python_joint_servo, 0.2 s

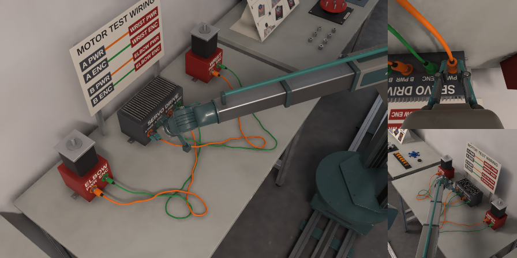R joints -13 84 211 210 -33 -62 62, 1013 104 62, 48 -38 -79, 63 78 1, 19. Torso joints 648. Base. Camera 920 972 1152, -3 -63 -77, -100 6 0
arm.servo_j([-0.219, 1.461, 0.211, 0.210, -0.572, -1.083, 1.079])
arm.gripper.move(0.019)
torso.move(0.648)
base.move(0.000, 0.000, 0.000)

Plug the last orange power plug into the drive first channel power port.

arm.servo_j([-0.208, 1.460, 0.215, 0.214, -0.573, -1.073, 1.071])
arm.gripper.move(0.000)
